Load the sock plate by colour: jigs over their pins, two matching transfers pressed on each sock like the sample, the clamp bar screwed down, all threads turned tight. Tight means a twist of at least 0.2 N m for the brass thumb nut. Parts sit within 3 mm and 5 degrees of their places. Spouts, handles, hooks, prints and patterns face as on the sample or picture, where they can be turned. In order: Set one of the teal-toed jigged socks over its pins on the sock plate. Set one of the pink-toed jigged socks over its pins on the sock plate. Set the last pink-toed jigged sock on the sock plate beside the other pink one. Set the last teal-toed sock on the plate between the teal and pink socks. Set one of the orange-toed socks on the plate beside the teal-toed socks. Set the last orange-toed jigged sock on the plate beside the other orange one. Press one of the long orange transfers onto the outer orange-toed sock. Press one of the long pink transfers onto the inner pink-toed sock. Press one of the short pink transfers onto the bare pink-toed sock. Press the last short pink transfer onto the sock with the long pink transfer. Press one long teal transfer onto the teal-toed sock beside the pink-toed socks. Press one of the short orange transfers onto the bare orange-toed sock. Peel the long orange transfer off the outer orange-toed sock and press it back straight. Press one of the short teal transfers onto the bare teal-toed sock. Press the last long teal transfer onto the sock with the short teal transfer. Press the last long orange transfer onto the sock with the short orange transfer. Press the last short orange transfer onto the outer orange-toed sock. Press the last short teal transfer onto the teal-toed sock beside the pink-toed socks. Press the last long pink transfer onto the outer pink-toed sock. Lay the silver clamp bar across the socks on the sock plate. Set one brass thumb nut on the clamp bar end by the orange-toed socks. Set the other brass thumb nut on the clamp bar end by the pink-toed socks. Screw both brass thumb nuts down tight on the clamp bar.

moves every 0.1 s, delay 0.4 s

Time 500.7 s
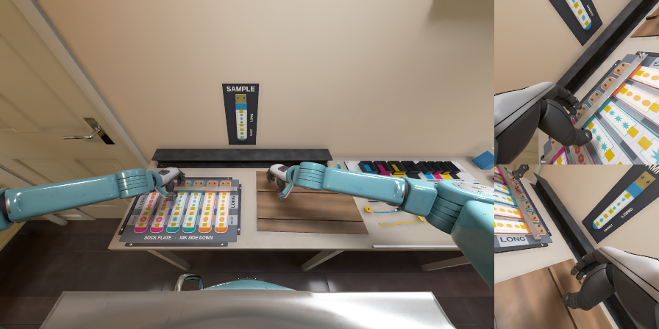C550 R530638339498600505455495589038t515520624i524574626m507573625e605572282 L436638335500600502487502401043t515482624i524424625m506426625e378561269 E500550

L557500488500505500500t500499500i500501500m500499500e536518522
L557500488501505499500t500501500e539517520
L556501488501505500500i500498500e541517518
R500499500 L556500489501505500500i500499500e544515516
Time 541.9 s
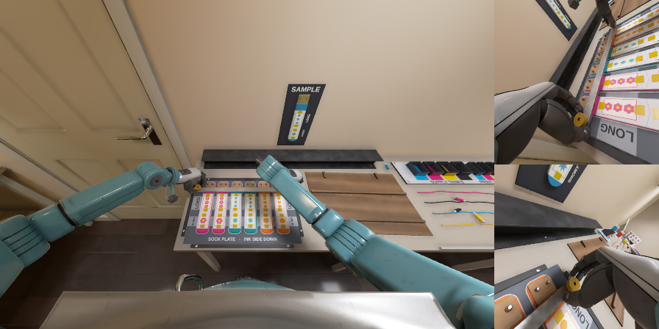C550 R543648343505600502591494541031t515524625i524570625m507570626e562601273 L448648343503600503441504419030t515476624i524431625m506431625e390583266 E500550

R501500500499444501500 L500500500500444501500
R501499501499445501500t500507499i500496500m500494499 L501500500500445501500t500496500i500505500m500505500
R501499501500447501500e538463513 L502500500500447501500
R501500501500451502500t500506500i500495500m500494500 L502500500499450501500t500496500m500505500
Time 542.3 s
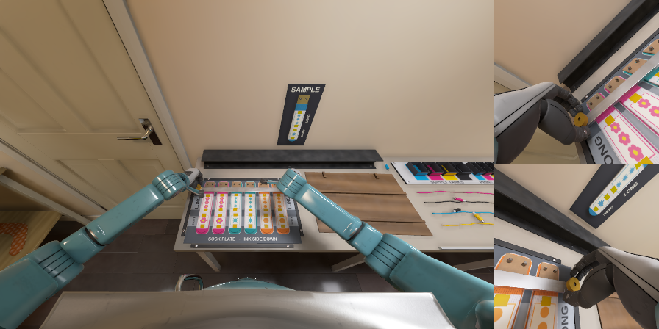C550 R543648343503600505541494591031t515524625i524570625m507570626e584601266 L448648343500600505509505401030t515476624i524431625m506431625e403597260 E500550

R502499502500457502500t500504500i500495500m499500500 L501500500499456501500t500501500i500505500m500504500
R502498503500467501500t500499500i499500500m500499500 L501500501499466501500t501497499i500501499m500501499
R501499504500485501500t500504499i500499500m500497499 Lt502492498i499502499m500502498
R500499503500503501500t499509497i499497499m500494498 L501500500500503500500t502487497i499503499m499504498
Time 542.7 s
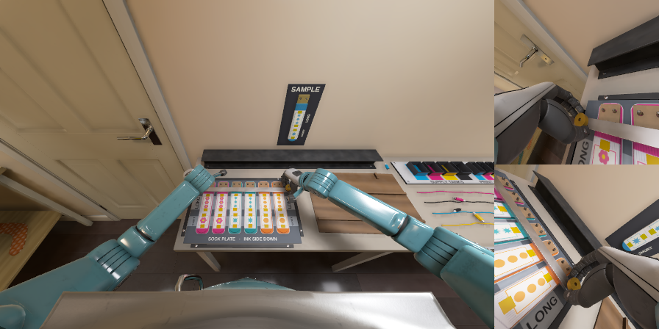C550 R543648342499600504463496593023t515528624i524567625m507566625e603589267 L447648343497600504578505437025t515474624i524434625m507434625e427605264 E500550

R499499501500520500500t500514496i499495498m500494497e496516487 L501499499500521500500i499504499m499505498e477506489
R499499501500532500500 L500499500500533500500i499505499m500506498
R499499501500542500500t501513497i500495499m499494498 L499500500500542500500t499490498i499506499m500507498
R499499502500550500500i500496499m499493498 L499500500500550500500
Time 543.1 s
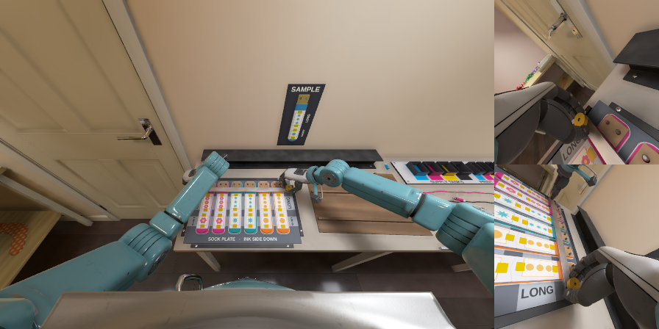C550 R543648342496600503426495567022t516528625i524564625m507565625e608579273 L448648343495600501598505479021t515472624i524437625m507436625e441602271 E500550

R500499502501555500500t502512497 L499500500500554500500t498489497m500505498e440493480
R500499502501557499500 L499500499500556500500
R500499502501557499500 L499500499500556499500
R500499501500556499500 L499500500500556499500
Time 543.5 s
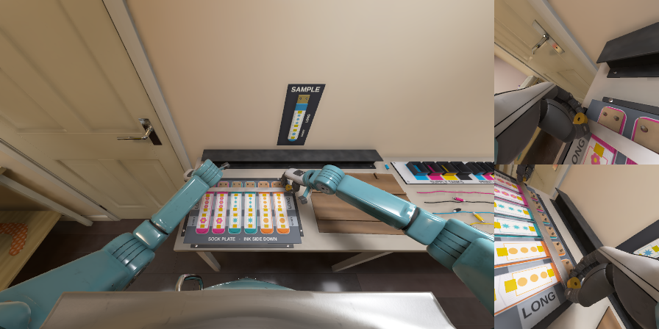C550 R543648342498600504467496594018t515530624i524563625m506565625e601591266 L448648343496600503575505435019t516471624i523438625m506437625e424605263 E500550

R500499501500553499500e445506519 L499500500500554499500
R500499501500549499500t501511497i499497499m500495498 L499500500500549499500
R500498500500545499500t500506499i499498500m500497499 L499500500499545499500t499493498i500503499m500504499
R500498500500541499500t500502500i500499500m500499500 L499500500500542500500t500498500i500501500m500501500
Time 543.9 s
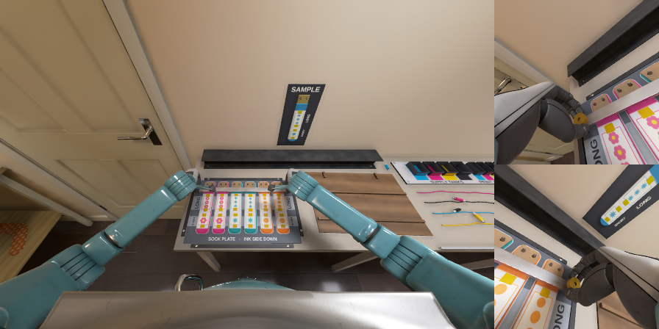C550 R543648343501600505545495589018t516530624i524562625m506564625e579603265 L448648343499600505505505400019t516471624i523438625m506437625e400596259 E500550

R500499500500534499500t500499500i500501500m500501500 L498499501500535499500t501501500i500499500m500499500
Rm500501500 L499499501500517499500t500501500i500498500
R499500499500497500500t500498500i500502500m500502500e505500500 L500500501500497499500t500502500i500498500m500498500
R500500499500478500500t500498500i500503500m500502500e524507490 L501500500500479500500t499502500i500498500m500498500e501511487
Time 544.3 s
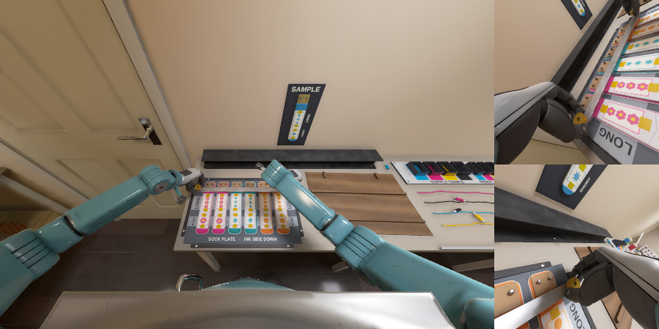C550 R543648343504600502592495539019t516529624i524563625m506564625e559601273 L448648343502600504440504420019t515471624i523438625m506436625e390582267 E500550

R500500499500466500500t500496500i500504500m500503500 L501500499500467500500t500504500i500497500m500496500
R500501500500457500500 L501500499500458500500t500503500i500497500
R500501500500451500500 L501499501500451500500t500501500i500497500
R501500499500448500500t500499500i500501501e560496484 L500499502501446501500
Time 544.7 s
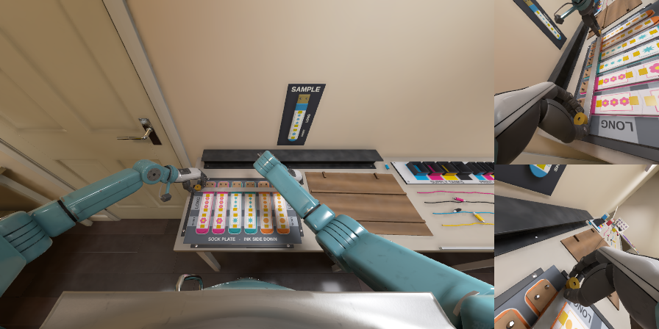C550 R543648343505600501598495520022t516528625i524564625m506566626e556599275 L448648343504600503426505433023t516473624i524436625m506435625e390580269 E500550

R501500499500446501500 L500499502501444501500t499500500i500498500m500499500
R501500500499444501500i500501500 L500499501501444501500i500499500
R500500500499444501500t500502500i500498500m500498500 L500500500500444501500t499500500i500501500m500500501
R500500501500445501500t500506500i500493500m500494500e546466506 L501501500500445500500t500495500i500505500m500505500
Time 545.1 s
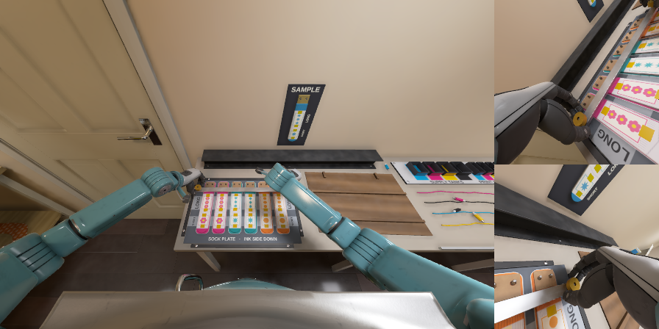C550 R543648343504600504563494577029t516524625i524568625m506569626e579602267 L448648343501600504483504402029t516476624i524432626m507431625e399595260 E500550

R500500501500447501500i500494500 L502501500500447501500i500505500
R502499501500452501500t499505500i500494500m500494500 L502500500499451501500i500506500m500506500
R502498502499458502500t500502499i500498499m500498499 L501499500499457501500t500499500i500501500m500501500e543490526
R502498503500470501500t499506498i499497499m500496498 L501500500499469501500t501495499i500502499m500501499
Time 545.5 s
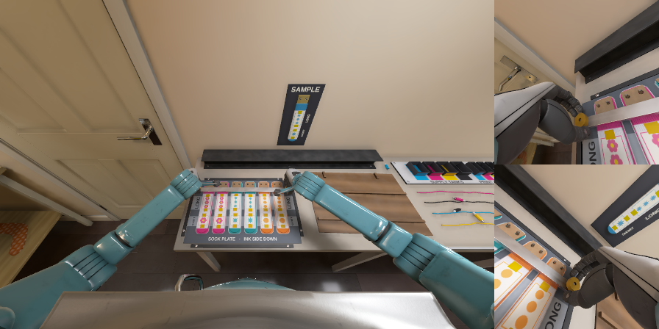C550 R543648343501600505498495600029t516524625i524569626m506569626e596596265 L447648343498600505551505414030t515476624i524431626m507430625e417604261 E500550

R501498503500488501500t500511497i499495498m500494497 L500500500500488500500t501490497i499504498m500503498
R500498502500506501500t499513496i499494498m500494497 L500500500500507500500t502489497
R500499502500523500500t499513496m500494497e496519485 L500499500500524500500
R500499502500534500500t499511497m500494498 L500499500500535500500t501489497i499506498m499505498
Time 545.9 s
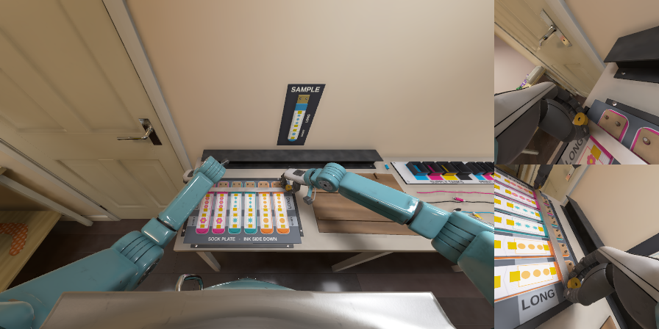C550 R543648342497600503430496571020t517528625i524562626m506565626e608579274 L448648343495600501596505474023t514473625i524436626m507436625e441602271 E500550

R500498502501544500500t499509498i499497499m500495498 L499500501500544500500t501488497
R500498502501552500500t500508498 L499500501500551500500e445499479
R501498502501556500500t501509498m499494498 L500499500500556500500t500488497i500506499m500503499
R501499502501556499500t501511497i499496499m499493498 L500499500500557500500
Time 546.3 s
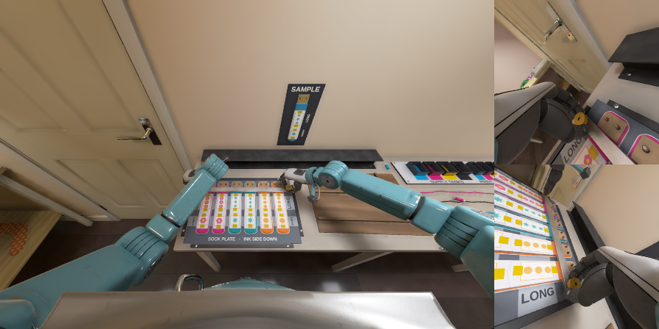C550 R543648342497600503436496576018t516530624i524561625m507564625e607582271 L448648343495600502594505465020t515471624i523436625m507437624e438604269 E500550

R501499501501556499500t501510497i500496499m499494498 L500499500500557499500e441474493
R501499501500556499500 L500500500500557499500
R501499500500552499500t501509498e447504519 L500500500500553499500
R500499500500548498500i499497499m500495498 L500500499500549499500
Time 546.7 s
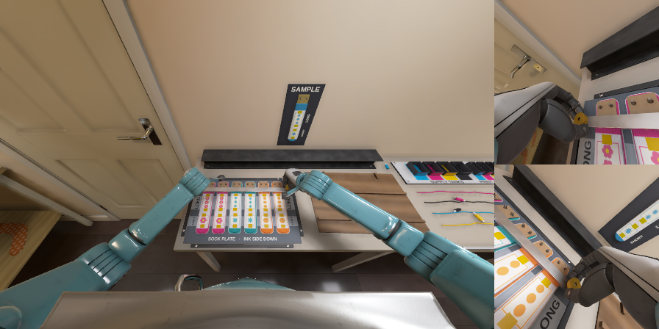C550 R543648343499600504501496600018t515529624i524561625m507564625e596596264 L448648343497600504550505413019t516472624i523437625m506438624e417604261 E500550

R500499500500544499500t500505499i499498500m500497499 L500500499500545499500t500493498i499503499m500502499
R500499499500541499500t500501500i500499500m500499500 L499500500500541499500t500499500i500501500m500501500
R500499499500532499500t500499500i500501500m500501500 L499499501500533499500t501501500i500499500m500499500
R500499499500517500500t500498500m500501500 L500499500500518499500t500502500i500499500
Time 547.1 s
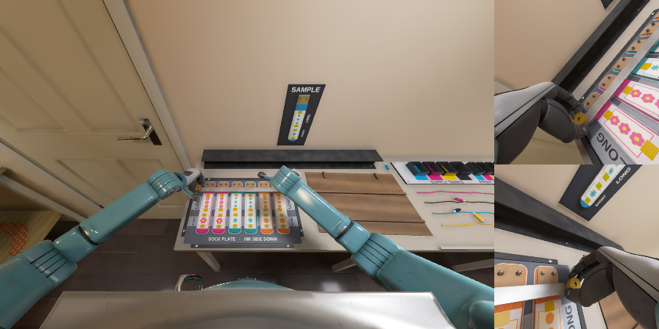C550 R544648343503600504577495563018t516530624i524561625m506564626e567602270 L448648343501600504465504406019t515471624i524437625m506438624e393588263 E500550

R500500499500505500500t500498499i500502499m500502499 L501499499t500502500i500498500m500497500
Rt500497500i500502500m500502500 Lt500503500i500498500m500497500
Rt500496500i500506500m500504500 Li500497500m500497500
Ri499506500m500503500 Li500497500m500497500
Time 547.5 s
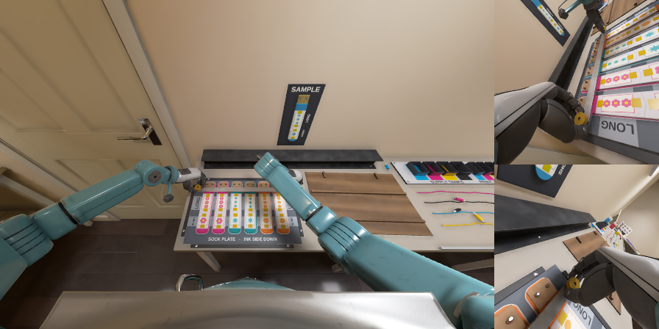C550 R543648343505600501599495516021t515528624i524563626m506566626e554599276 L448648343503600504423505437021t515473624i524435625m506437624e390580269 E500550

Rt500498500 Lm500497501
R500500500500497500500i500502500 L500500500500497500500i500498500
R500500500500493500500 L500500500500493500500m500498501
R500500500500481500500i500499500e521507492 L500501499500482500500e500510488
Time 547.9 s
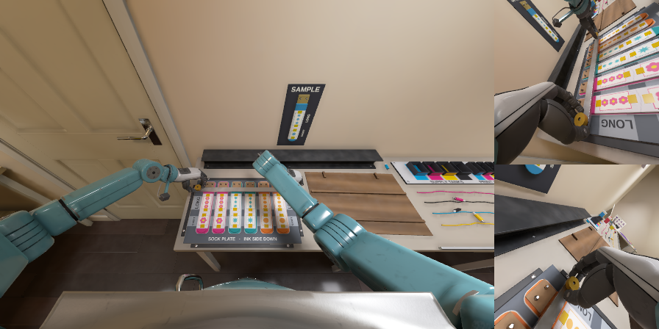C550 R543648343505600501599494514028t515525624i524567625m506569626e553599276 L448648343504600503421505438027t515475624i524433625m506434624e390580270 E500550

R501500500500469500500 L500501499500470500500
R501500499500460500500 L501500499500460500500e512527478
R500500499499454501500 L502499501500453500500
R500501500499449501500 L500499501500448500500
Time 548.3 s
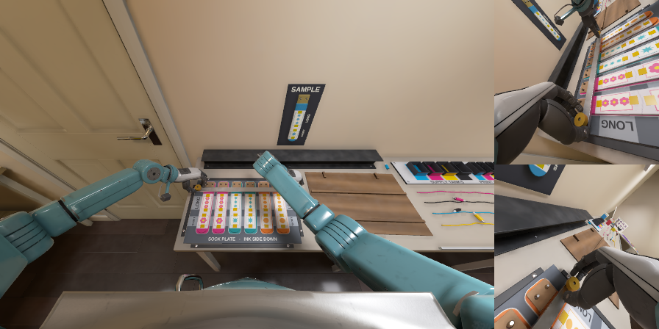C550 R543648343505600501598494519031t515524624i524570625m506570626e555599276 L448648343504600503424505435030t515476624i524431625m506431625e390581269 E500550

R501500500500446500500e561491487 L499499501501445501500
R501500500500445500500 L500500501501443501500
R501500500500444501500 L501500501500443501500
R500500501500445501500t500504500i500496500m500495500 L501500500500445501500t500496500i500505500m501505500e561513516
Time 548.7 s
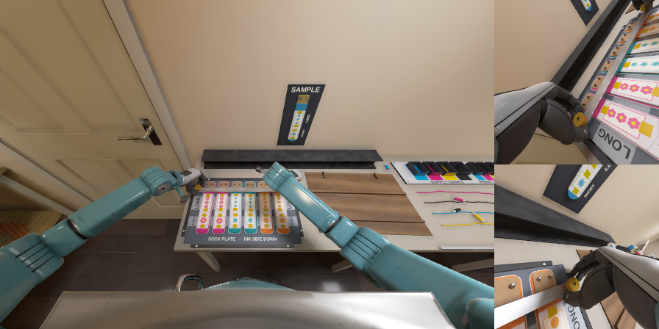C550 R543648343504600503574495567031t515524624i524569625m506570626e571603269 L448648343502600504468504405030t515476624i524430625m506431625e395591261 E500550

R500500501499447501500 L501500500500447501500
R501499501499450501500t500504500i500496500m500494500 L501500500500450501500t500496500i500505500m500506500
R502499502500456502500t500504500i500496500m500495499 L501500501499456501500t501500500i500501500m500501500
R502498503500465502500i500496500m500499499 L501500501499464501500t501496499i500501499m500501499
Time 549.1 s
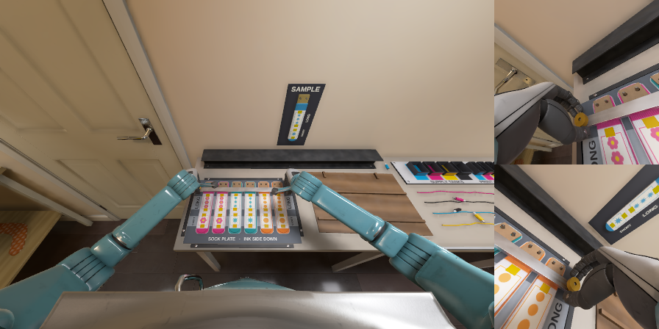C550 R543648343501600505504495600031t515524624i524569625m506570626e595596265 L447648343499600505546505411030t515476624i524430625m506431625e416604259 E500550

R501498503500483501500t500502500i500499500m500497499 Lt501491498i499503499m500503498
R500498502500501500500t500507498i499499499m500496498 L501500500500501500500t501487497i499505499m500505498
R499499500500519500500t500512497i499497499m500494498e498514489 L500499500500520500500t501489497i499505499e480506490
R499500500500531500500t500508497i500498499m500496498 L500500500500532500500t501489497i499506499m499506498
